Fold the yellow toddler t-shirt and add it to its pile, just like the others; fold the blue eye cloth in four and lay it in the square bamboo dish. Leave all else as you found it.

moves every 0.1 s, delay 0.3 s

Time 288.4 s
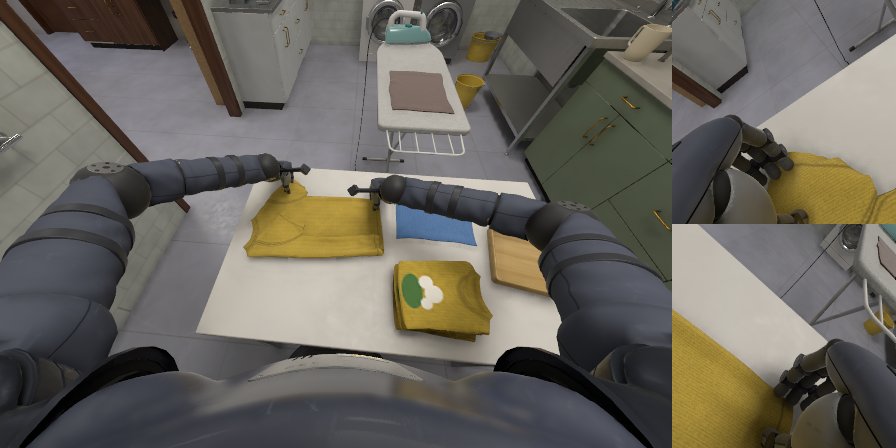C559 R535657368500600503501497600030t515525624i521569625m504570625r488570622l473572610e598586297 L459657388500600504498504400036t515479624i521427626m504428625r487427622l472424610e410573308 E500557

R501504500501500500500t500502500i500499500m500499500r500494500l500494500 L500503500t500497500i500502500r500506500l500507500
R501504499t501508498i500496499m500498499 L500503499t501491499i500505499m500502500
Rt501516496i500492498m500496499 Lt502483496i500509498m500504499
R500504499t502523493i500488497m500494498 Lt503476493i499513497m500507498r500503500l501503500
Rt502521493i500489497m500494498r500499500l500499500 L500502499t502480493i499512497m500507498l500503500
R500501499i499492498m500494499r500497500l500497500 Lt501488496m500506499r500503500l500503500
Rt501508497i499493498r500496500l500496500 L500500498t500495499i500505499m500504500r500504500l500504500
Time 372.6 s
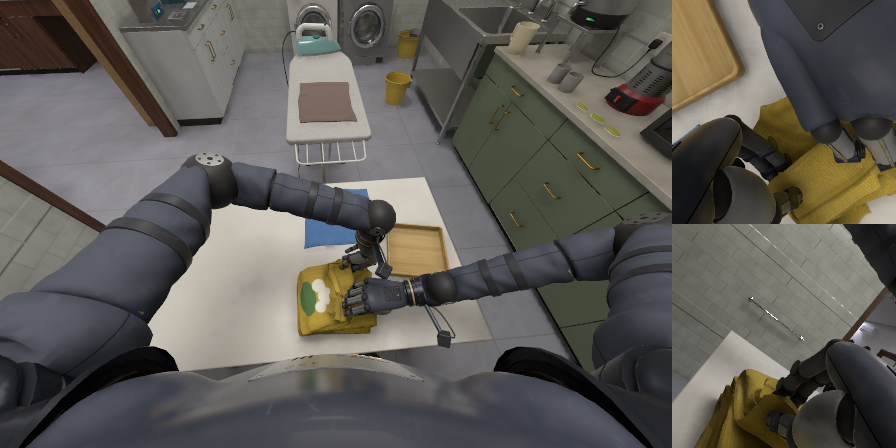C559 R511650277436577495423436494004t518541623i522561626m504559626r487553622l473554609e618576283 L507650306431572494429431490005t518460623i522439626m504441626r488448622l473447609e448574314 E500557

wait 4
R498497499 L498496499
R496493499e502500497 L497493499
R494489499e504501494 L495490499
R493488499 L494488499
R491486499 L492486499
R489485499 L491485499500500500500
R487484498 L489484498500501499500
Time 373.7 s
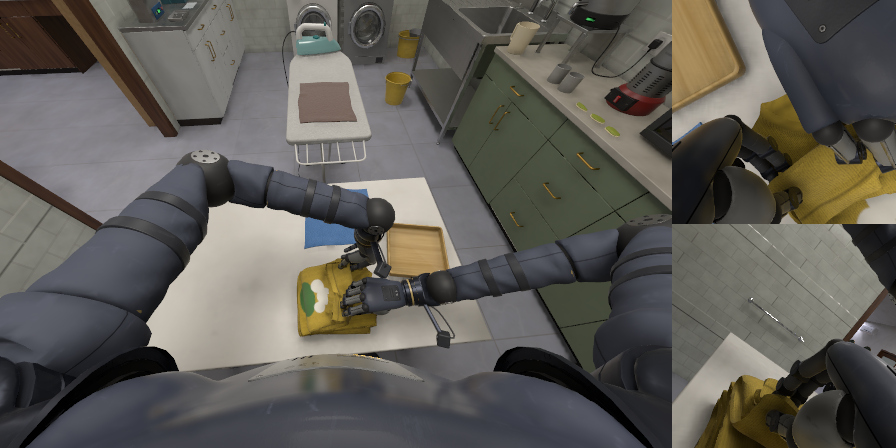C559 R509648276436577495423436494004t518541623i522561626m504559626r487553622l473554609e619577282 L506648306431572494429431490005t518460623i522439626m504441626r488448622l473447609e446573315 E500557

R486483497500500499500 L487483498
R484483496 L485484497499500499500
R483483496500500499500 L484484497499500499500
R482484497500500499500 L483483497499501499500
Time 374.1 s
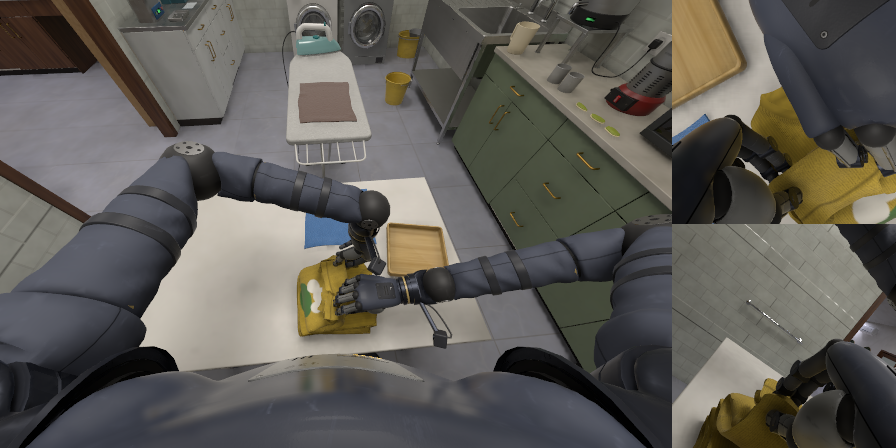C559 R505641276436577495423436494004t518541623i522561626m504559626r487553622l473554609e619576282 L502641305431573495428431491005t518460623i522439626m504441626r488448622l473447609e441569316 E500557

R481484497500500499500 L482484497500501499500e479487499
R480483496501500499500 L482484496500500498500e478486498
R480483496501500499500 L482483496499500498500
R480484496500500498500 L481484496499501499500
